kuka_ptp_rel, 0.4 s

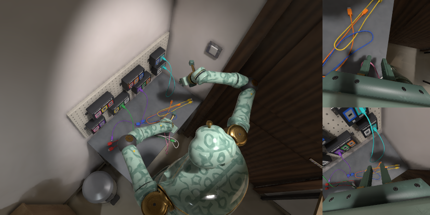R joints 105 68 -85 123 106 -104 97, 479 -322 1154, 49 -9 -87, -17 -98 0, 23. L joints 83 -7 -116 86 75 -43 40, 355 -187 873, 8 -49 -87, -98 -18 1, 30. Torso joints 378. Base. Camera 103 288 2103, 29 -36 -89, -63 -77 11

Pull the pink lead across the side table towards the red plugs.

R: PTP_REL {A1 -0.03, A2 -0.01, A3 0.00, A4 -0.06, A5 -0.03, A6 0.04, A7 -0.07}
L: PTP_REL {A1 -8.73, A2 -0.81, A3 0.58, A4 2.07, A5 -18.14, A6 -14.77, A7 35.62}
